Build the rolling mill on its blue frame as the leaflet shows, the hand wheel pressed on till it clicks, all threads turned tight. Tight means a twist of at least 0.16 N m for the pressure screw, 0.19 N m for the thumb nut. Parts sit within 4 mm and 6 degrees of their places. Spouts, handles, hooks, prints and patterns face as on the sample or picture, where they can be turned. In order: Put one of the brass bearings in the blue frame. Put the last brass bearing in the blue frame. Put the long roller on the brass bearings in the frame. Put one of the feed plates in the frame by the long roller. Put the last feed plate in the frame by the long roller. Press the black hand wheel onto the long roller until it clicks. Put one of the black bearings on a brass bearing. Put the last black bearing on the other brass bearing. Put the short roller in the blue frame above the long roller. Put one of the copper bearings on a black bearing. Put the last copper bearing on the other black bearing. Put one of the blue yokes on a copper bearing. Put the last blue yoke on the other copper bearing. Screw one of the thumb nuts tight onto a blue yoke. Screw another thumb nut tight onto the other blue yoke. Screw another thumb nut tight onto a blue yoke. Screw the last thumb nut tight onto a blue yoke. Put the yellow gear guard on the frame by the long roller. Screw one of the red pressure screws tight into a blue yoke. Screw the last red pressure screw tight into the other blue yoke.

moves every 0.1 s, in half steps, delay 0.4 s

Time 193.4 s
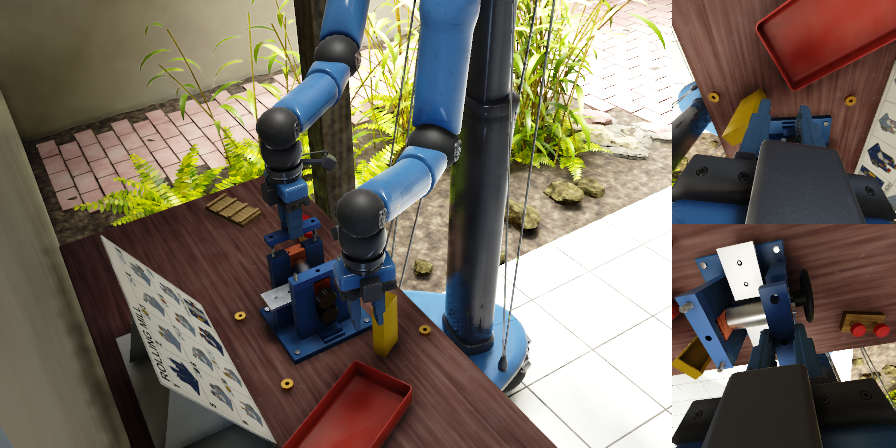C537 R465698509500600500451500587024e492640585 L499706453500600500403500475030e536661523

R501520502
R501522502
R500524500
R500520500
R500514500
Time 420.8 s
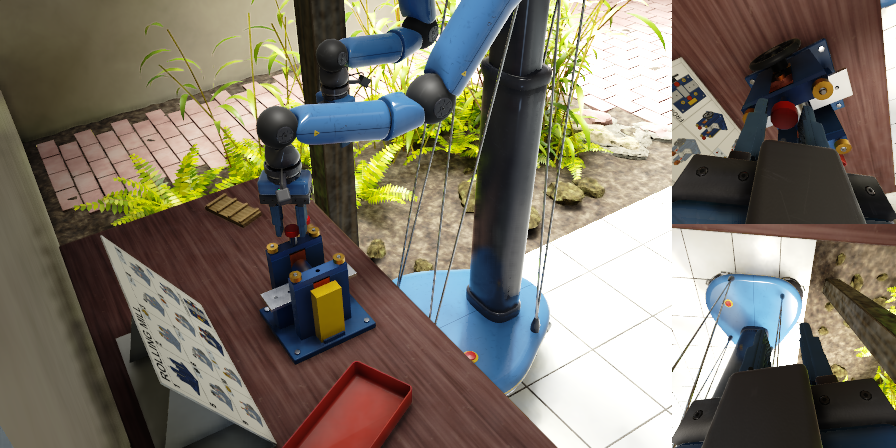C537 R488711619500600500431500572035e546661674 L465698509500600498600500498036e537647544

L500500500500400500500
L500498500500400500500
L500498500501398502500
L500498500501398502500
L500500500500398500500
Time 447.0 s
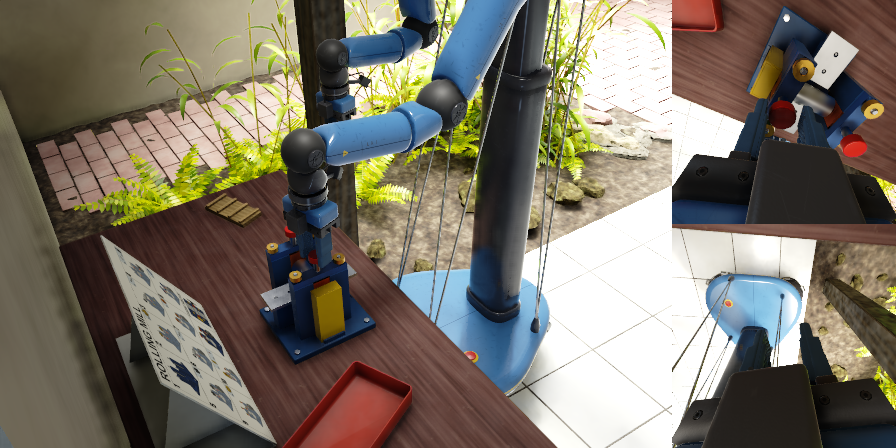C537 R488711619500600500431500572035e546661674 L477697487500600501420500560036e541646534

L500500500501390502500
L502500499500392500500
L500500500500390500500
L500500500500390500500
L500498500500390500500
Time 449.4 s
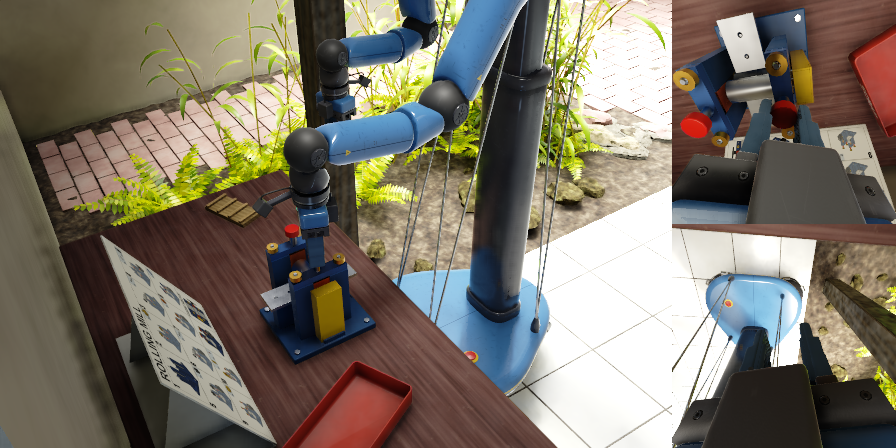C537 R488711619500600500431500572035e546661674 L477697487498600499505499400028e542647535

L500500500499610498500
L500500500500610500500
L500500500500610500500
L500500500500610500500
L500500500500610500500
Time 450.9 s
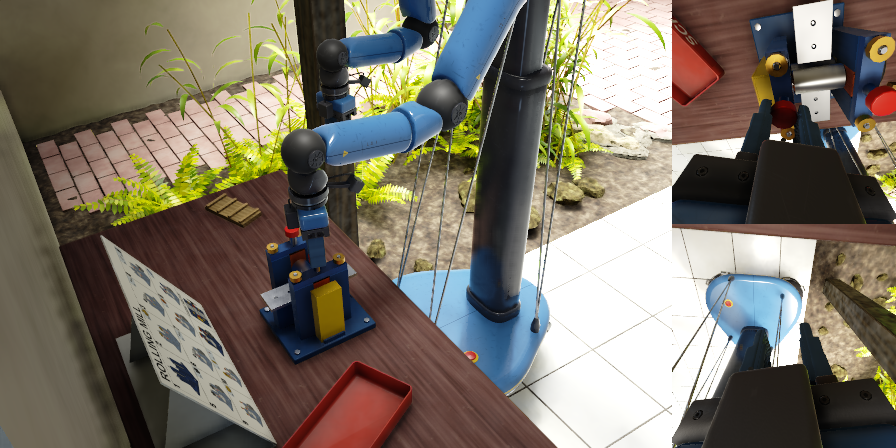C537 R489710619500600500431500572035e546661674 L478697487501600500493500600028e541646534

L498500501498610501500
L498500501498610501500
L499500503498610501500
L499500503500604500510
L499500503500572500508
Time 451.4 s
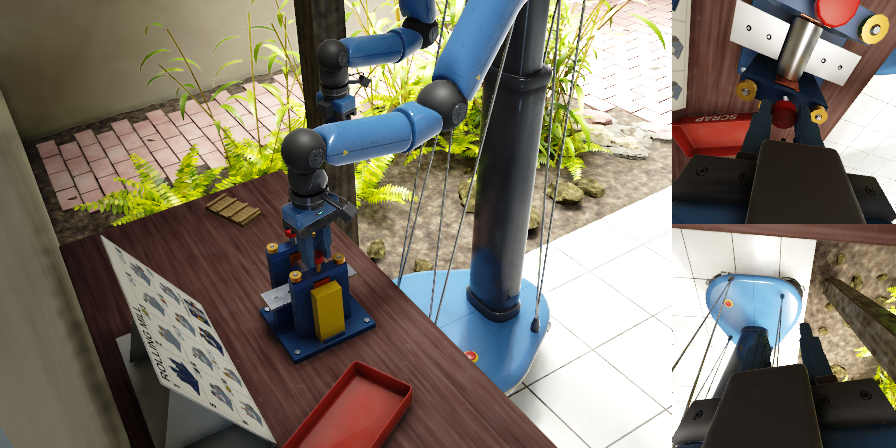C537 R488711619500600500431500572035e546661674 L478697487501600499583500556028e541646535

L499500503500536500500
L499500503500508500500
L499500503500486500500
L500500500500446500500
L502500499501410502500
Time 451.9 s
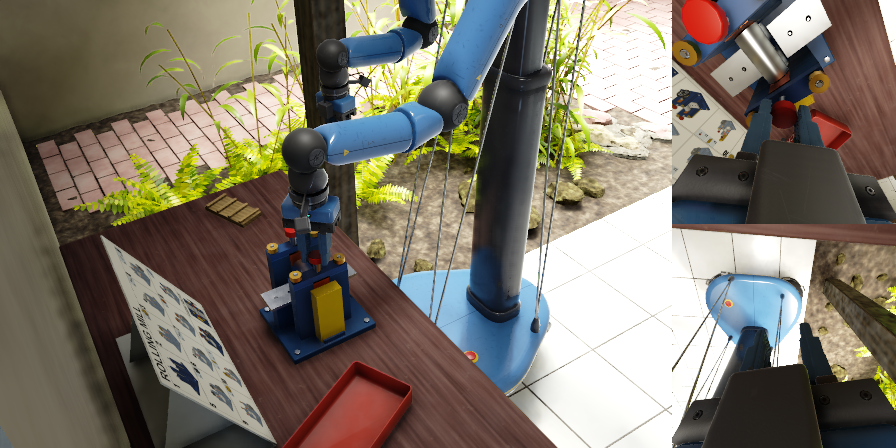C537 R488711619500600500431500572035e546661674 L477697487500600498595500468028e542646535

L502498499501394502500
L502500499500390500500
L500500500500390500500
L501498502500390500500
L501498502500390500500
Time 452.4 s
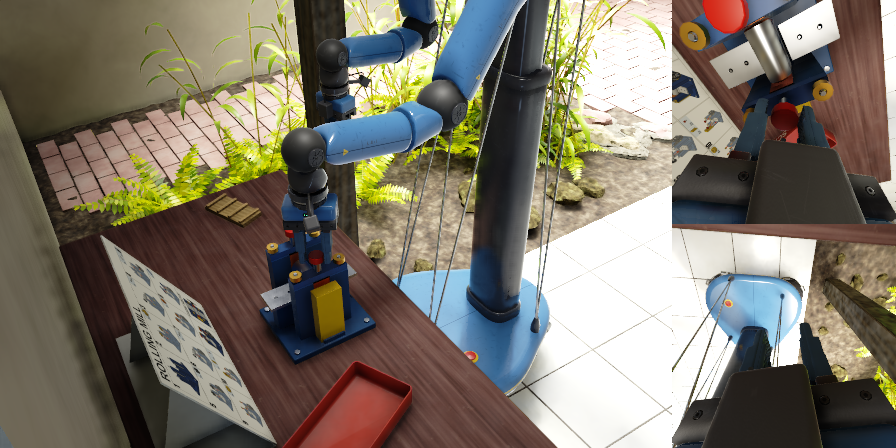C537 R488711619500600500431500573035e546661674 L477697487500600498600500500036e541646535

L500500500500390500500
L500500500500390500500
L500498500500390500500
L500498500501390502500
L500500500501392502500
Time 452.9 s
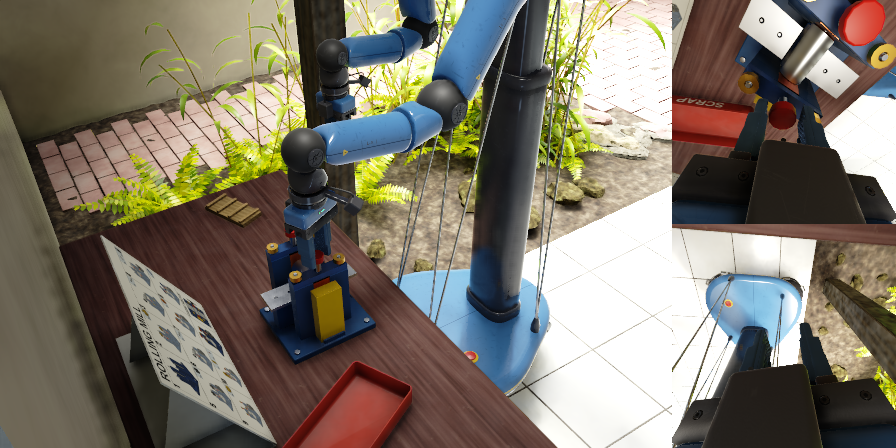C537 R488711619500600500431500572035e546661674 L478697487501600499550500587036e541646535

L500500500500390500500
L500500500500390500500
L498500501500390500500
L500500500500390500500
L500498500501392502500
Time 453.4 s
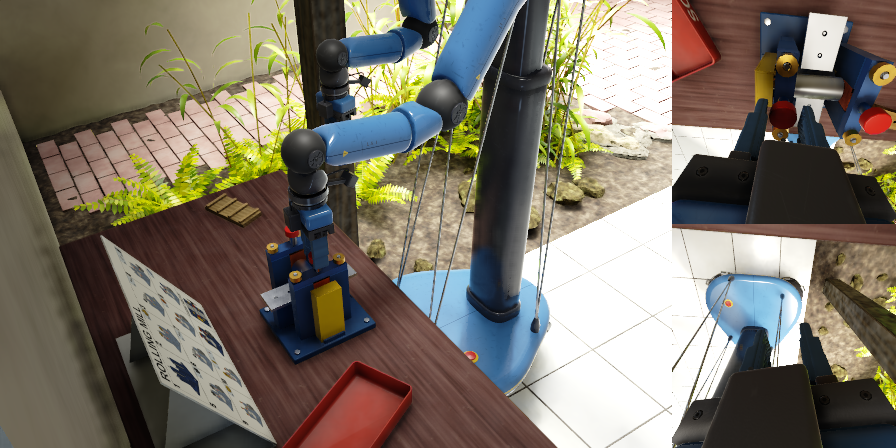C537 R488711619500600500431500572035e546661674 L477697487501600501451500587036e541646535

L501498502501390502500
L500500500500390500500
L500500500500390500500
L500498500500390500500
L500500500500390500500
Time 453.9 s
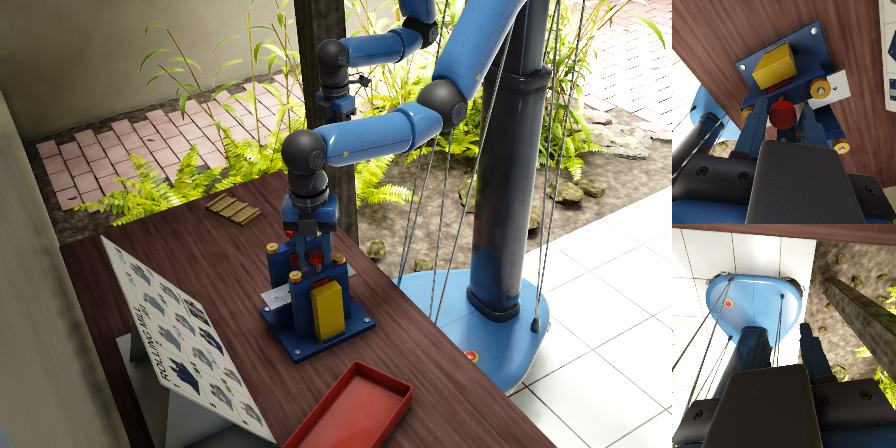C537 R488711619500600500431500572035e546661674 L477697487500600501400500502036e541646534

L500500500500390500500
L500500500500392500500
L500500500500392500500
L500500500500396500494
L501498502500434500500
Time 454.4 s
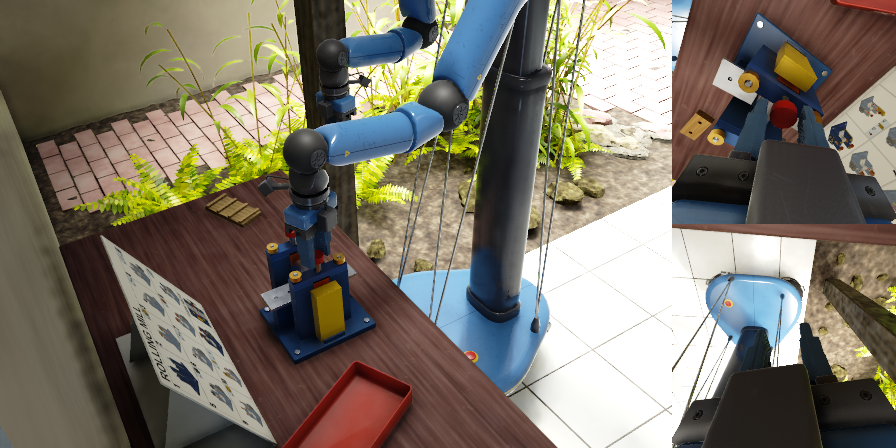C537 R488711619500600500431500572035e546661674 L477697487499600500449500414036e542646535

L501498502498474501500
L500500500500492500500
L500500500500498500494
hold
hold
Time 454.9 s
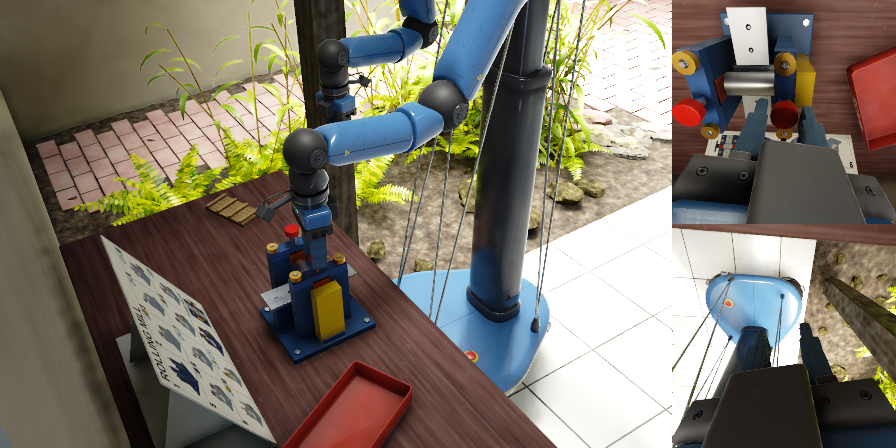C537 R488711619500600500431500572035e546661674 L477697487499600499535500406036e542646535

hold
L501500502500500500494
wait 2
L499500503500546500500
L499500503500594500500
L501500502500610500500
L501500502500610500500
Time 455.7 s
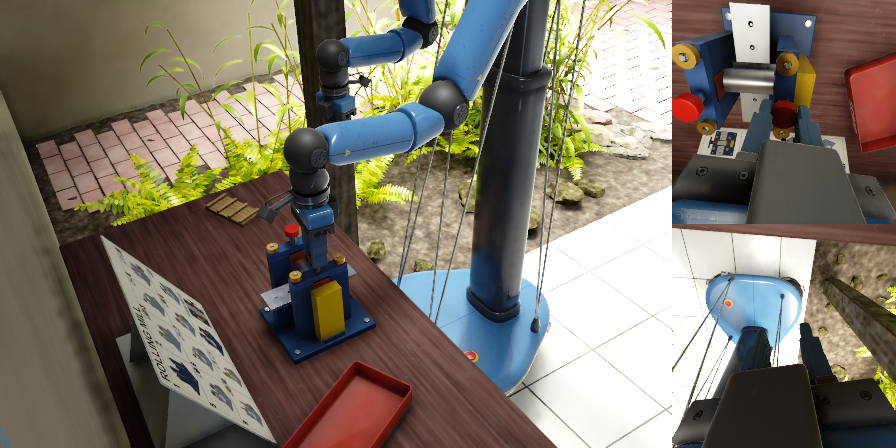C537 R488711619500600500431500572035e546661674 L477697487499600499539499408028e542647535

L501500502500610500500
L501500502499610498500
L501500502499610498500
L500500500500610500500
L500500500500608500500
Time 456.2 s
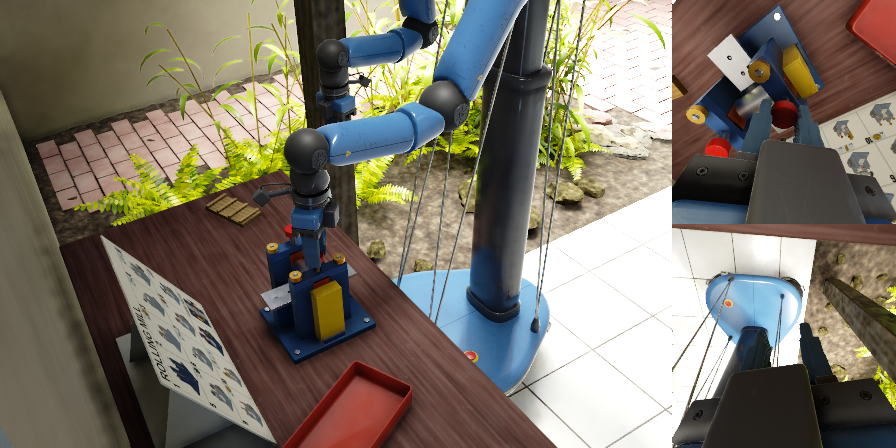C537 R488711619500600500431500572035e546661674 L477697487498600500464499407028e542647535

L500500500500610500500
L500500500500610500500
L500500500500610500500
L500500500499610498500
L498500501499610498500
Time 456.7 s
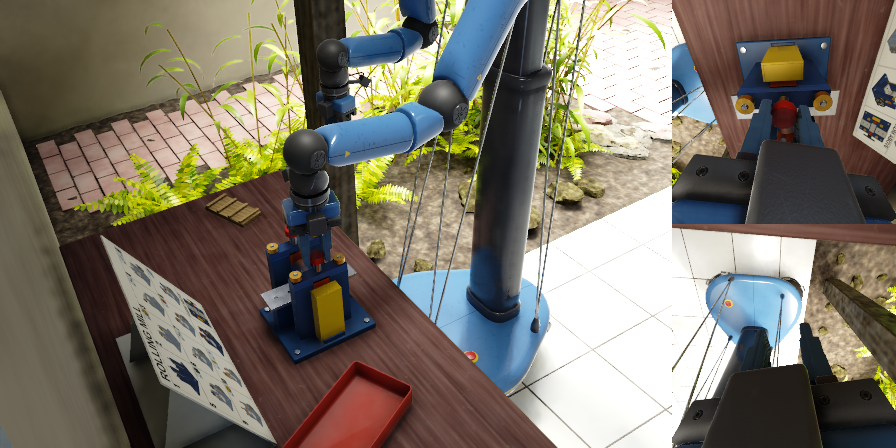C537 R488711619500600500431500572035e546661674 L477697487499600501401499483028e542646535

L498500501500610500500
L498500501500610500500
L498500501499610498500
L498500501497610499500
L498500501498610501500
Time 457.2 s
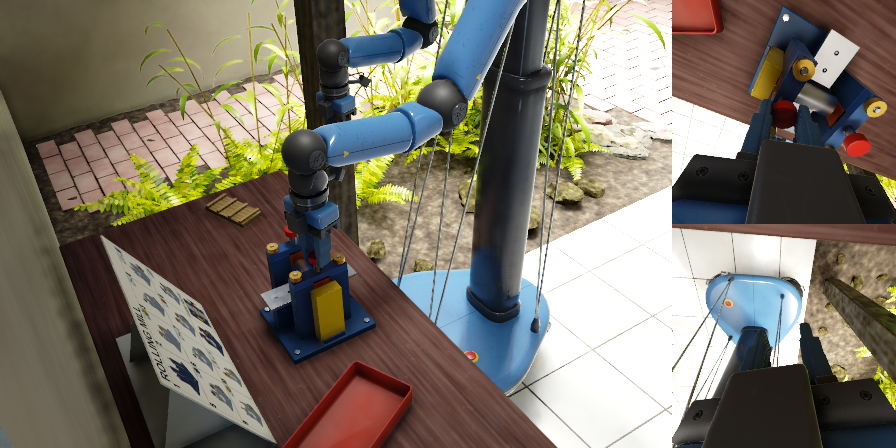C537 R489710619500600500431500572035e546661674 L478697487501600501436500577028e541646534

L498500501500610500500
L498500501500610500500
L498500501498610501500
L498500501500610500500
L498500501500610500500
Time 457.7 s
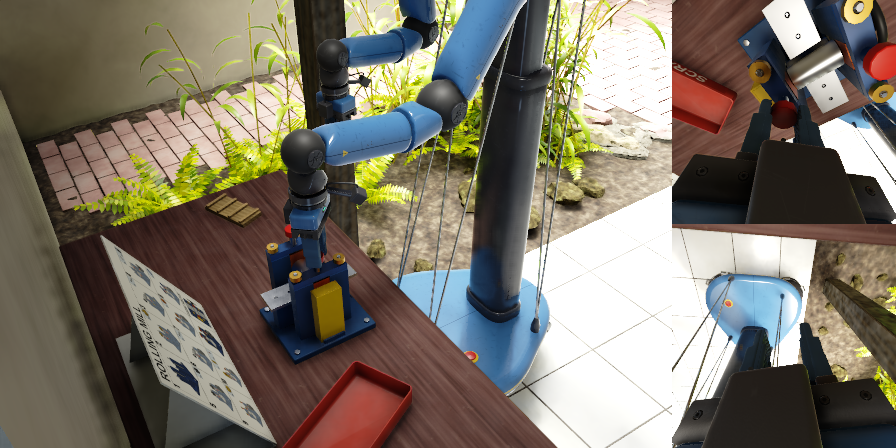C537 R488710619500600500431500572035e546661674 L478697487501600500534500594028e541646535

L499500503500610500500
L499500503500604500510
L499500503500572500508
L499500503500536500500
L499500503500510500500
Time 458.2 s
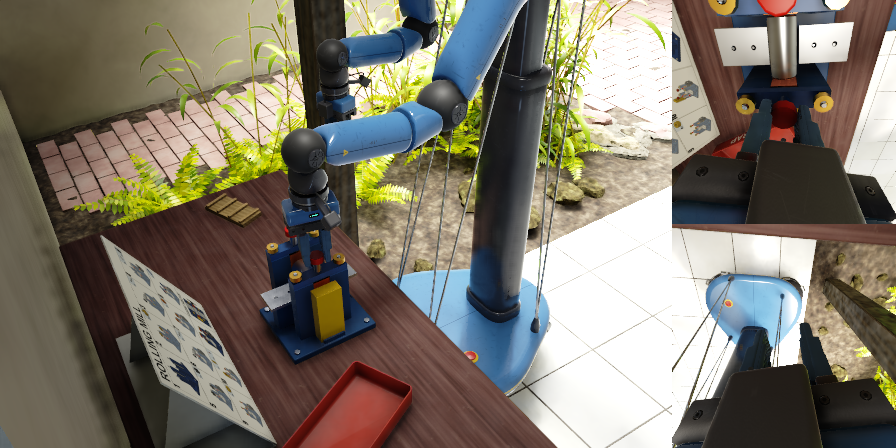C537 R488710619500600500431500572035e546661674 L477697487500600498598500518028e541646535

L499500503500486500500
L499500503500446500500
L499500503501408502500
L501500502501392502500
L502500499500390500500
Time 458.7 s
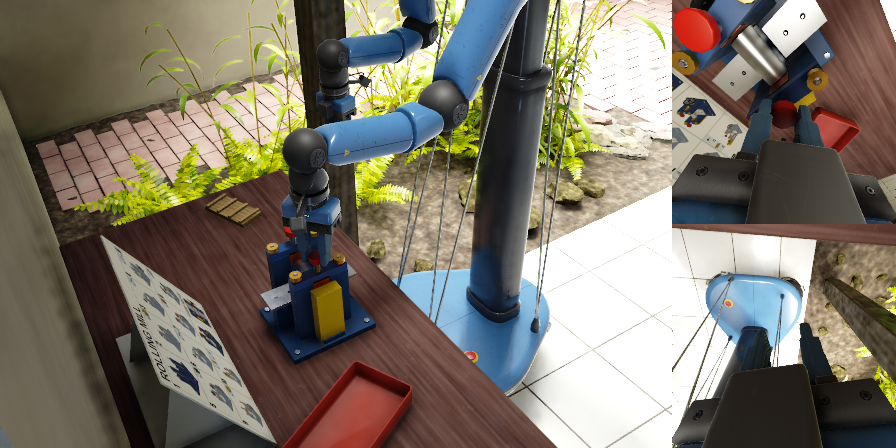C537 R488710619500600500431500572035e546661674 L477698487500600498593500463028e542647535

L502500499500390500500
L500500500500390500500
L500498500500390500500
L500498500500390500500
L501500502500390500500
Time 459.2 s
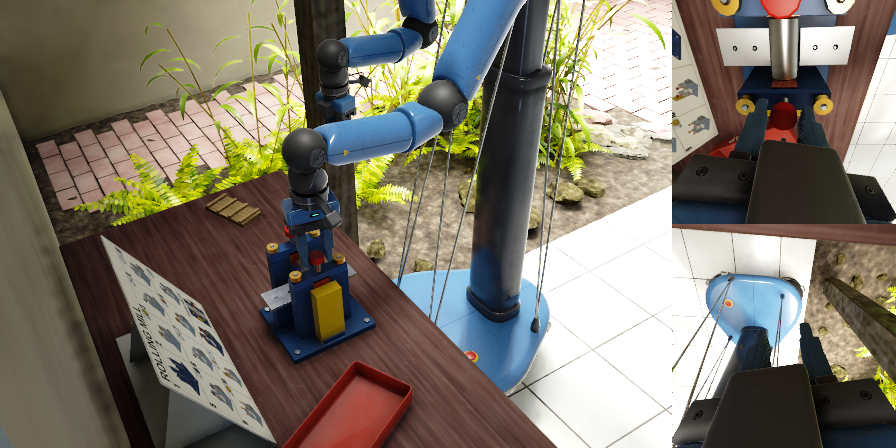C537 R488711619500600500431500573035e546661674 L477698487500600499592500540036e541646535

L501500502501390502500
L500498500501390502500
L500498500500390500500
L500500500500390500500
L500500500500390500500
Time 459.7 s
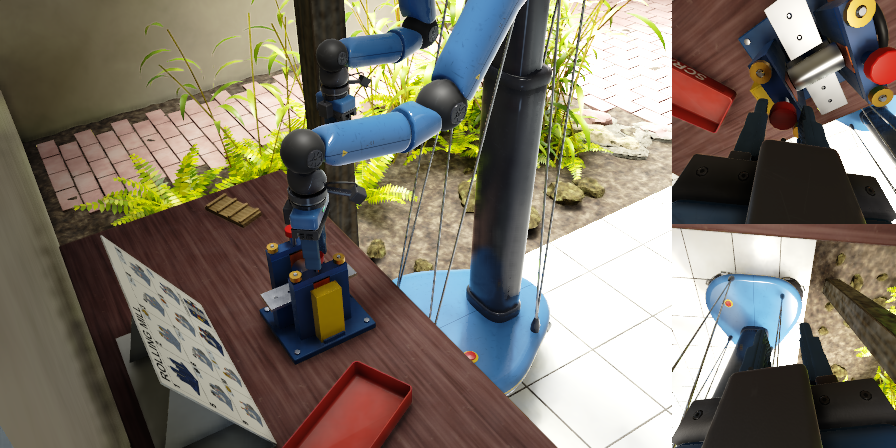C537 R488711619500600500431500572035e546661674 L477698487501600499511501599036e541646535

L500500500501390502500
L498500501501392502500
L500500500500390500500
L500498500500390500500
L500498500501392502500
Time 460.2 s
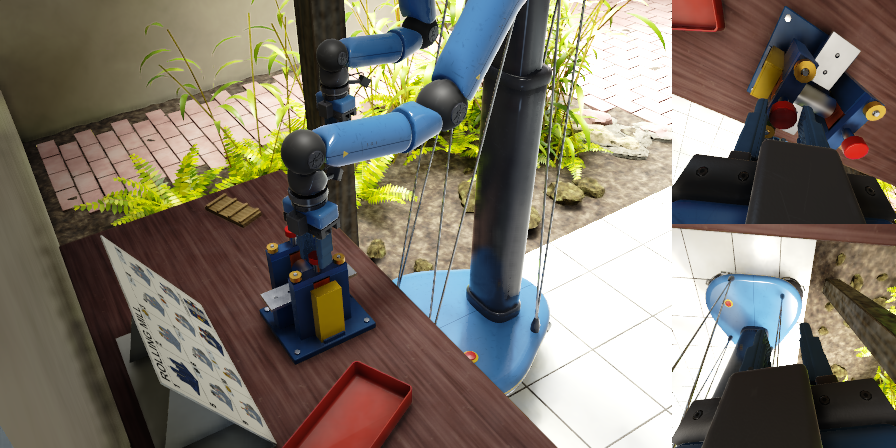C537 R488711619500600500431500572035e546661674 L477698487501600500419500559036e541646535

L500500500501390502500
L500500500500390500500
L500500500500390500500
L500500500500390500500
L500498500500390500500
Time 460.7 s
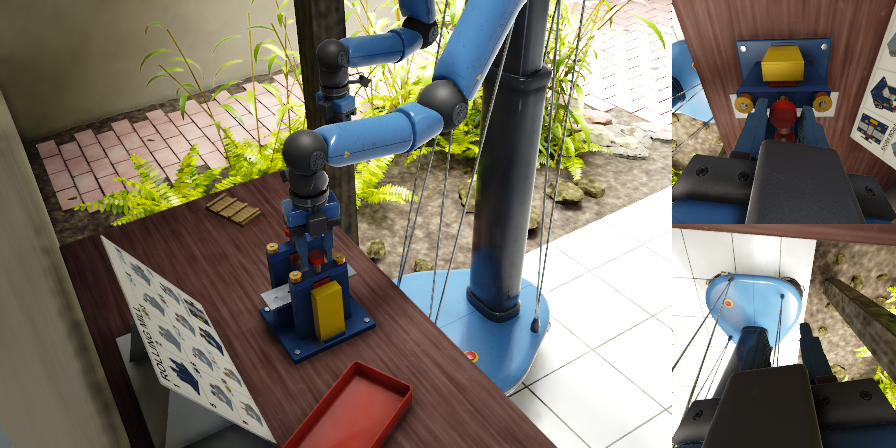C537 R488711619500600500431500572035e546661674 L477698487499600501408499461036e542646535

L500498500500392500500
L501500502500398500494
L501500502500434500500
L500500500500472500500
hold
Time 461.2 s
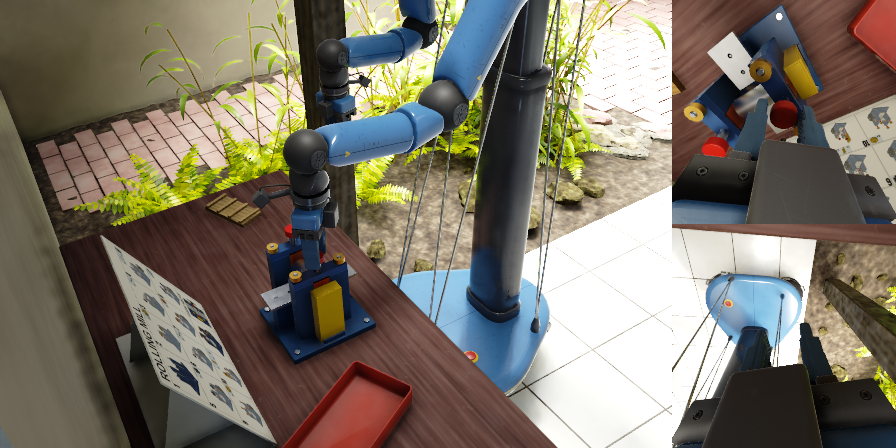C537 R488711619500600500431500572035e546661674 L477698487499600500488499401036e542646535

L500500500500500500494
L500500500500500500494
hold
hold
L501500502500502500494
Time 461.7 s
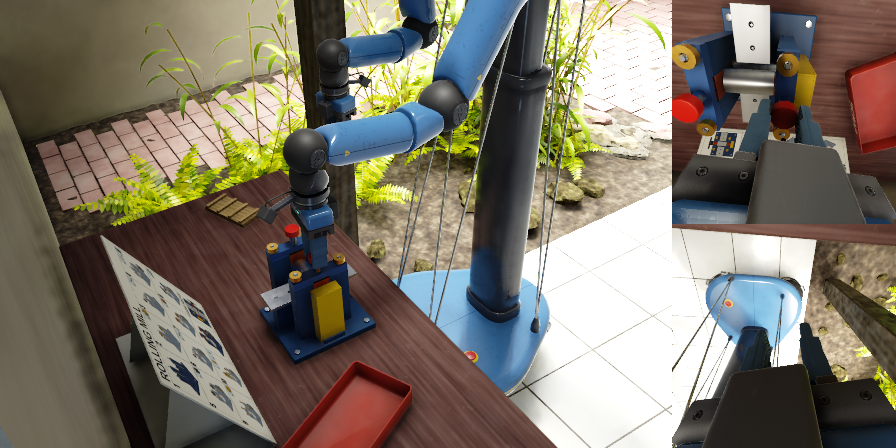C537 R488711619500600500431500572035e546661674 L477698487499600499539500408030e542647535

hold
hold
L499500503500546500500
L499500503500592500500
L501500502500608500500
L501500502500610500500
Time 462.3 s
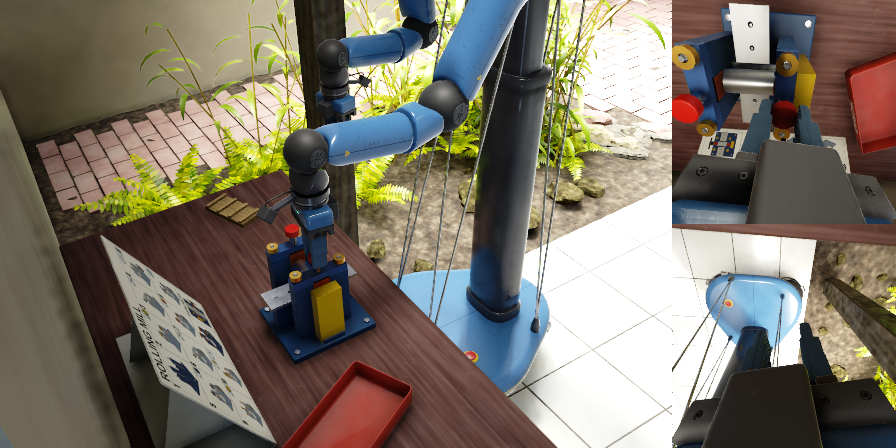C537 R488711619500600500431500572035e546661674 L477698487499600499538499408028e542647535

L501500502500610500500
L501500502500610500500
L500500500500610500500
L500500500500610500500
L500500500500610500500
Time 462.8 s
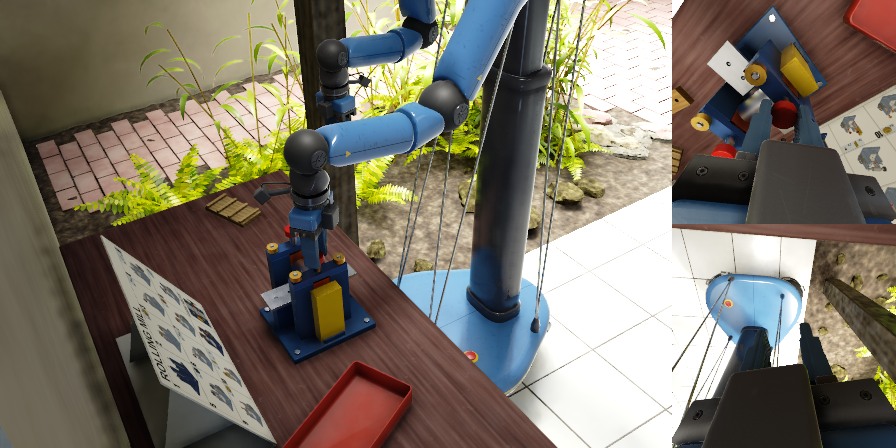C537 R488711619500600500431500572035e546661674 L477698487498600500455499411028e542647535

L500500500499610498500
L500500500500610500500
L500500500500610500500
L500500500500610500500
L498500501500610500500
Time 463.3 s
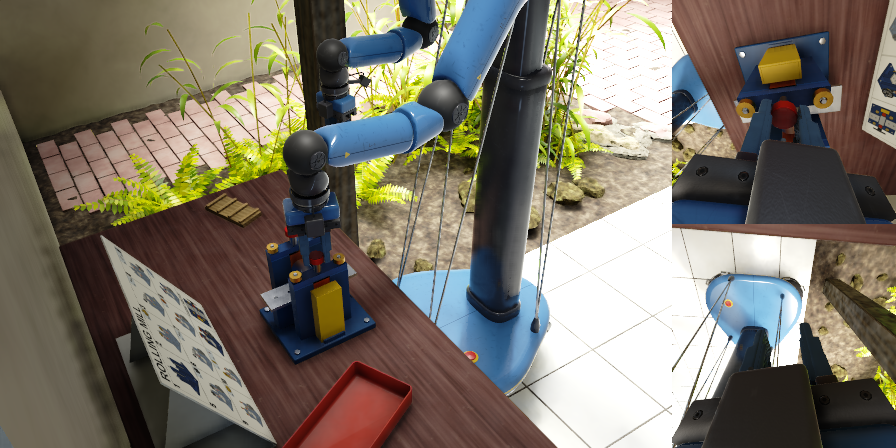C537 R488711619500600500431500572035e546661674 L477698487499600501400500494028e541646534

L498500501500610500500
L498500501500610500500
L498500501498610501500
L498500501498610501500
L498500501499610498500
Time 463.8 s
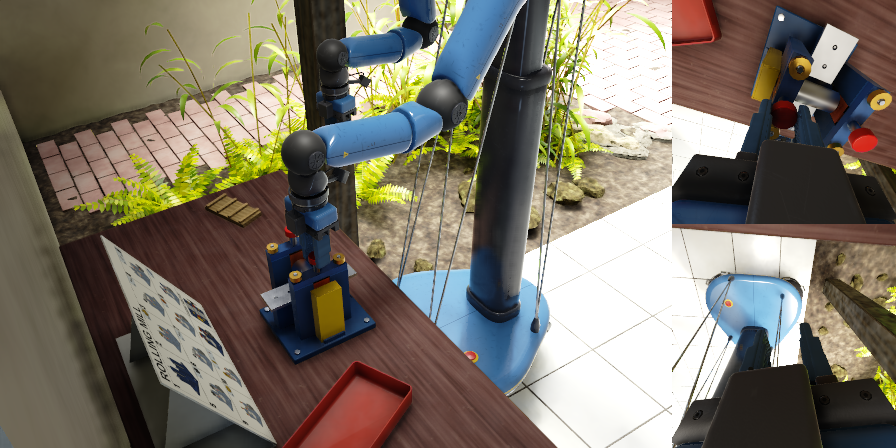C537 R489710619500600500431500572035e546661674 L478698487501600501444500583028e541646534

L498500501499610498500
L498500501498610501500
L498500501498610501500
L498500501500610500500
L498500501500610500500
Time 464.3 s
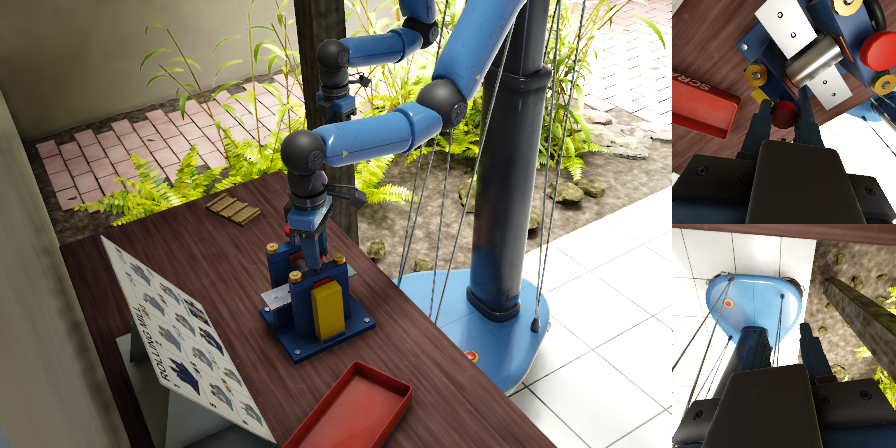C537 R489710619500600500431500572035e546661674 L478698487502600500544500590028e541646535

L498500501500610500500
L499500503500604500510
L499500503500572500508
L499500503500536500500
L499500503500508500500
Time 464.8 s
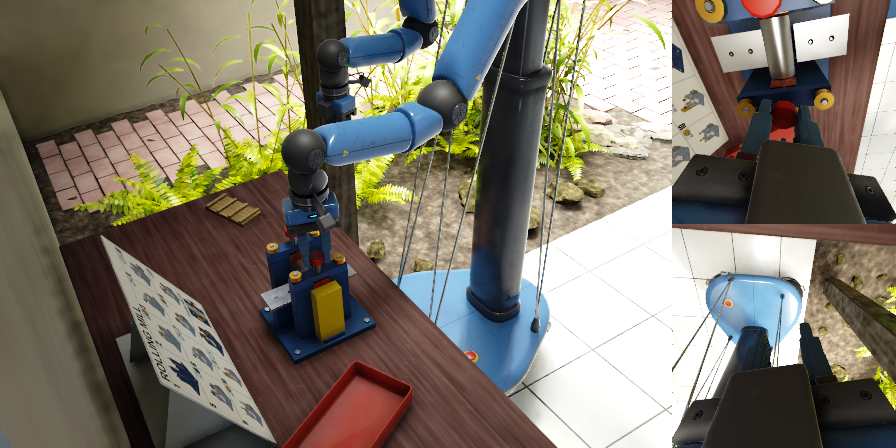C537 R488710619500600500431500572035e546661674 L477698487500600498600500507028e541646535

L501500502500486500500
L500498500500450500500
L500500500501416502500
L500500500501402502500
L502500499500400500500
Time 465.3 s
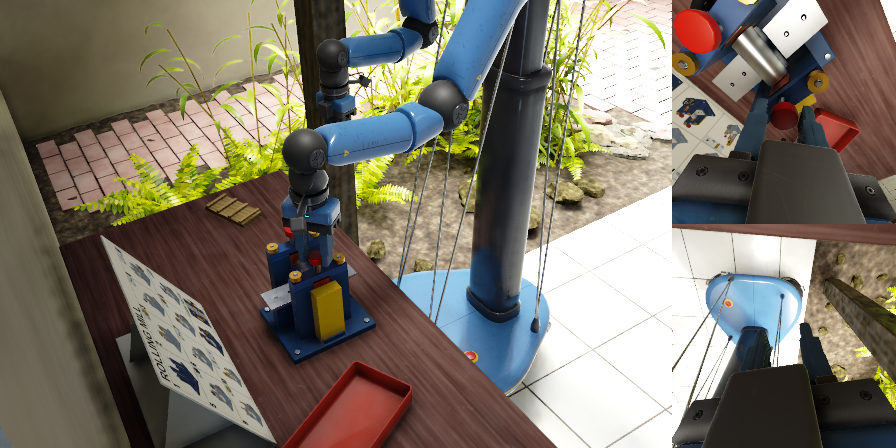C537 R488711619500600500431500573035e546661674 L477698487500600498594500465036e542647536

L502498499500398500500
L500498500500398500500
L500498500500398500500
L501500502500400500500
L501500502500400500500
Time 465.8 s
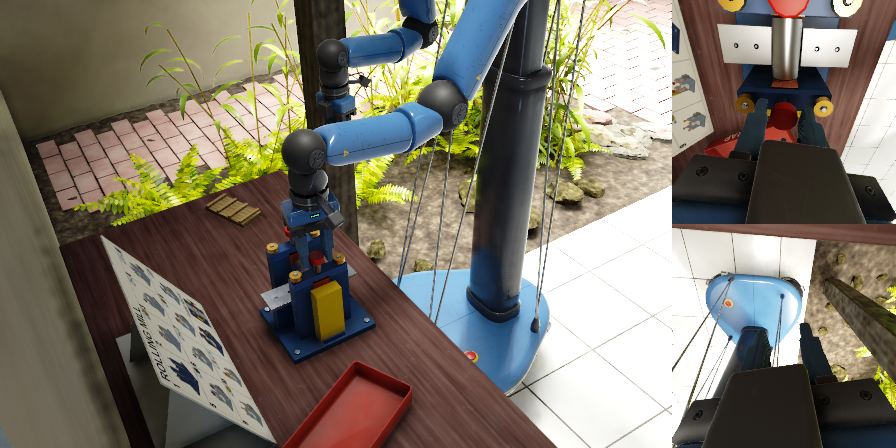C537 R488711619500600500431500572035e546661674 L477698487500600498590500544036e541646535

L500500500501400502500
L500500500501398502500
L500500500500398500500
L500498500500400500500
L500498500500400500500
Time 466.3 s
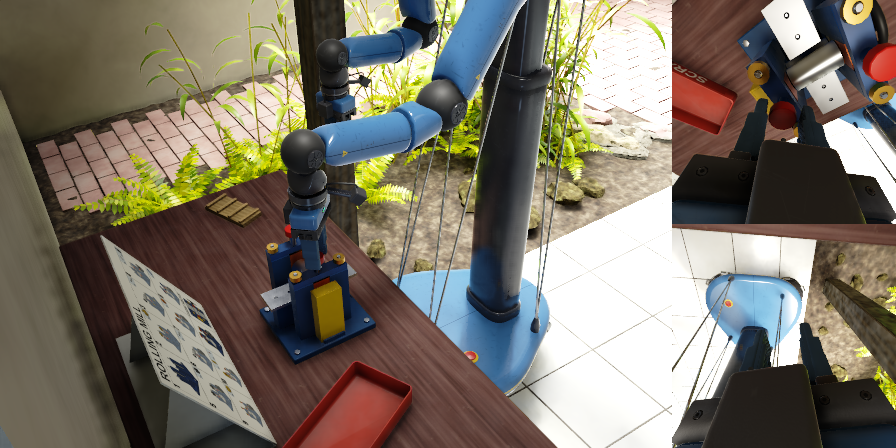C537 R488711619500600500431500572035e546661674 L477698487501600499515501599036e541646535

L500500500501398502500
L500500500501398502500
L501500502500400500500
L501498502500398500500
L500498500501398502500
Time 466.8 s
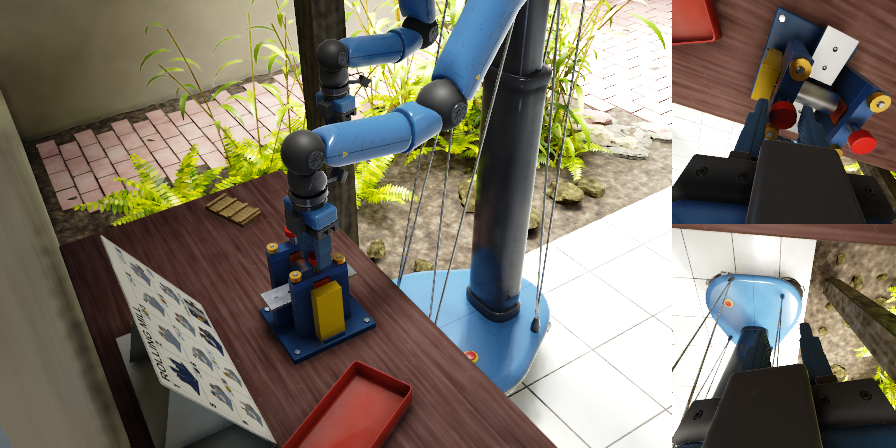C537 R488711619500600500431500572035e546661674 L477698487501600500428500569036e541646535

L500500500501406502494
L500500500500440500500
L500500500500474500500
hold
L500500500500498500494
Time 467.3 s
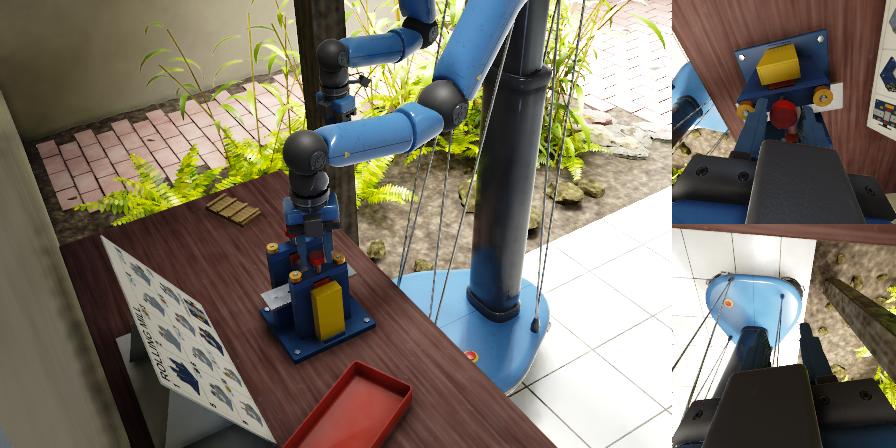C537 R488711619500600500431500572035e546661674 L477698487499600501402499481036e542646535

hold
hold
hold
L500500500500502500494
hold
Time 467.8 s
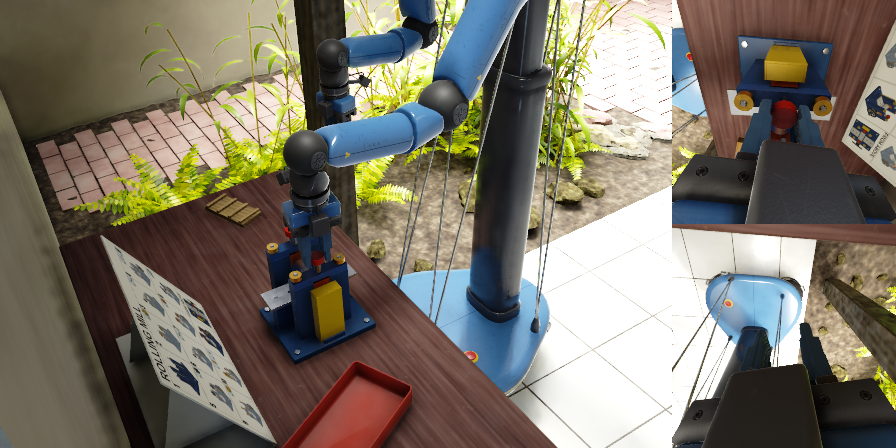C537 R488711619500600500431500572035e546661674 L477698487499600501408499461029e542646535

hold
L500500500500542500500
L500500500500582500500
L500500500500596500500
L500500500499598498500
L500500500499600498500
L500500500500600500500
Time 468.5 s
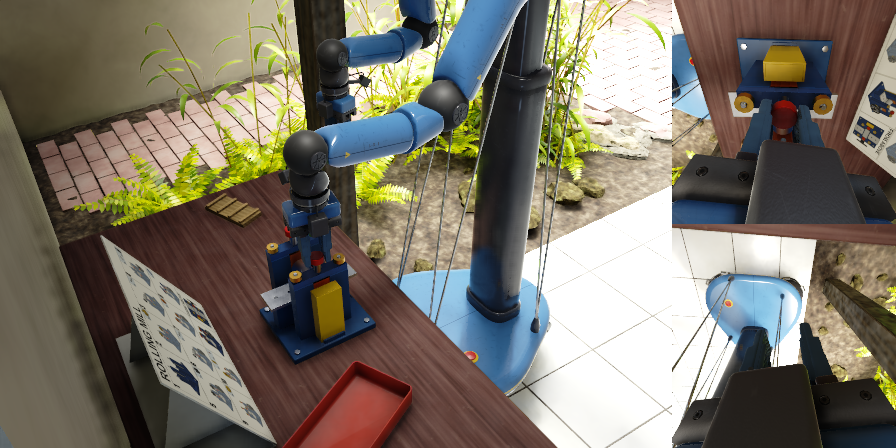C537 R488711619500600500431500572035e546661674 L477698487499600501403499474028e542646535

L500500500500598500500
L498500501499598498500
L498500501499600498500
L498500501500600500500
L498500501498598501500
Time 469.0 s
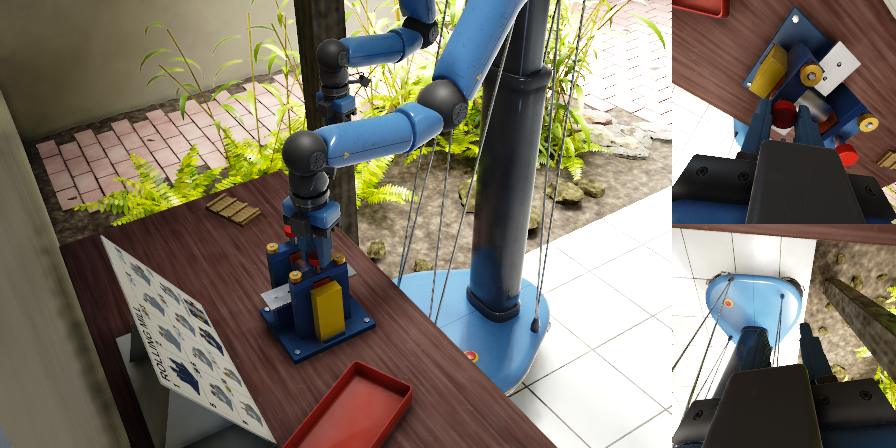C537 R489710619500600500431500572035e546661674 L478698487500600501422499562028e541646535

L498500501498598501500
L498500501500600500500
L498500501500600500500
L498500501498598501500
L498500501498598501500
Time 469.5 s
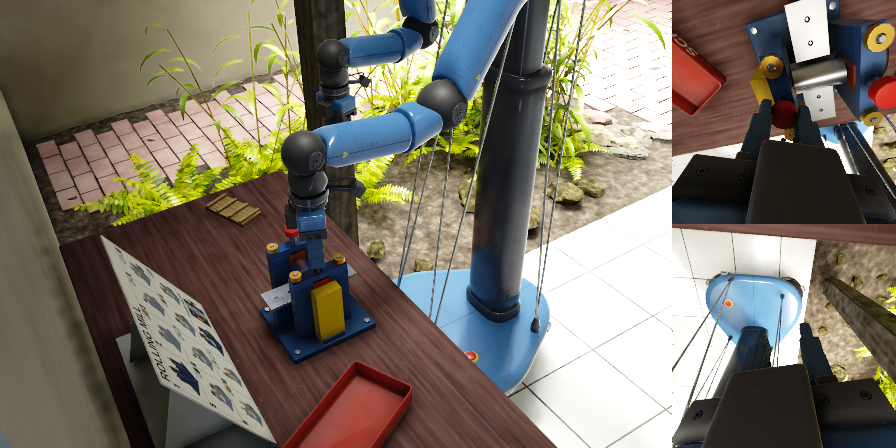C537 R489710619500600500431500572035e546661674 L478698487501600500503500600028e541646535

L498500501500600500500
L497500502500594500500
L498500501498560501500
L499500498498524501500
hold
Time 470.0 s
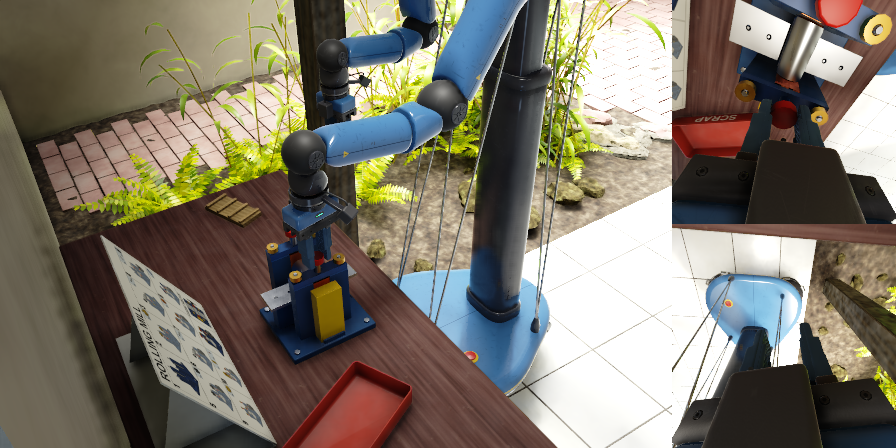C537 R488711619500600500431500572035e546661674 L478698487501600499582500557028e541646535

hold
L499500498500502500510
L499500498500502500509
hold
hold
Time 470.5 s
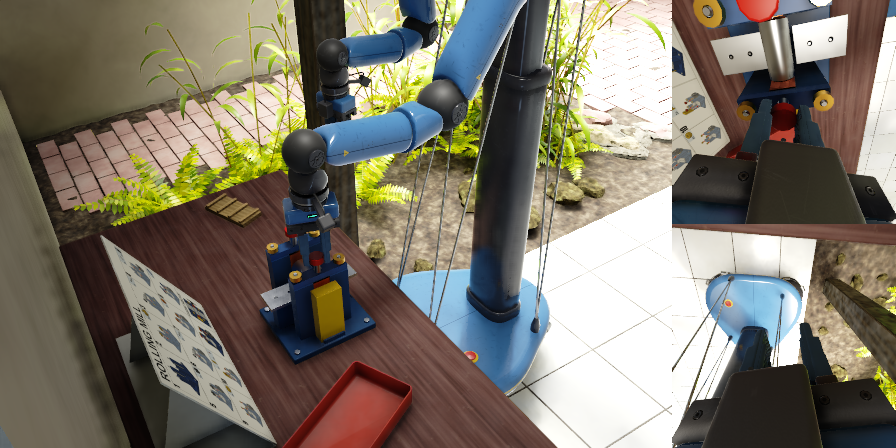C537 R489710619500600500431500572035e546661674 L477698487500600499599500516028e541646535

hold
hold
hold
hold
hold
L500488500
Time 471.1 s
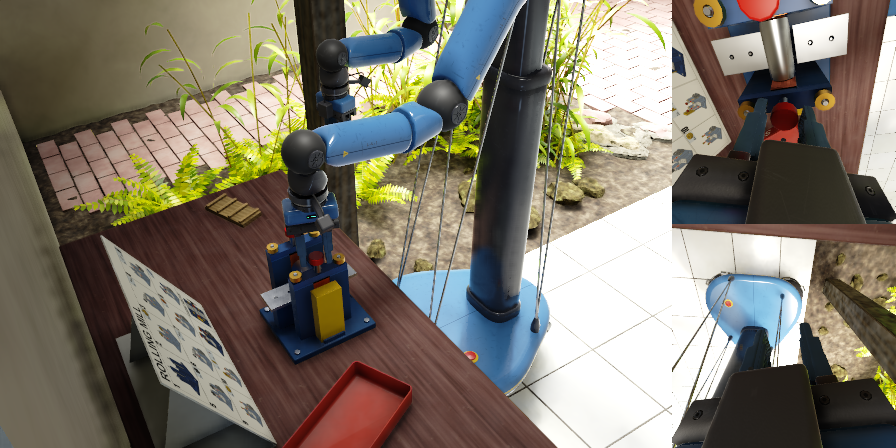C537 R488711619500600500431500572035e546661674 L477698487500600499599500515037e541646535

L503476501500500500533
L504472499
L508474494
L525480483
L543488471
L563496461
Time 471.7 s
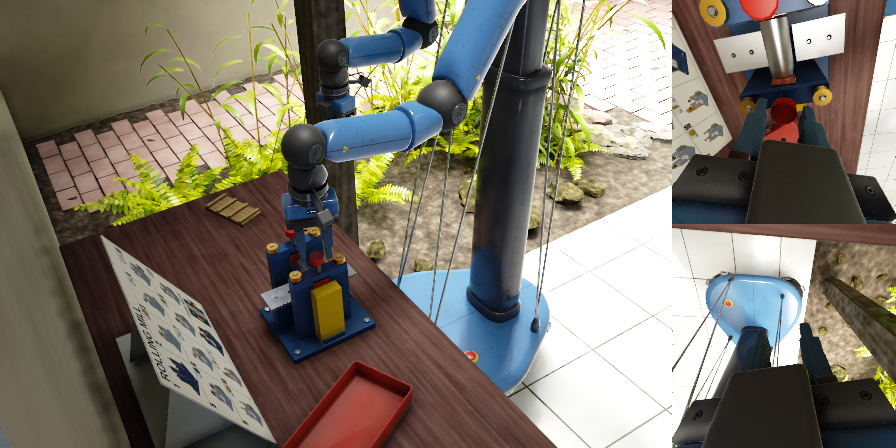C537 R488711619500600500431500572035e546661674 L477695487500600498599500515037e541646535

L573502451
L580506447
L583508447
L580508447
L578508448502500499500
